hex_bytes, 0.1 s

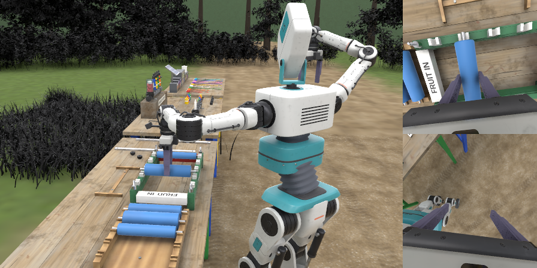R 586 294 1949, 0 100 0, 83 0 56, 128. L -136 614 1454, 0 100 0, 8 0 100, 51. Base. Camera 721, 0 29 96, 100 -1 0

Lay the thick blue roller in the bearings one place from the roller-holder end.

8008008008008008000007F97F581C800800800ADA800800800
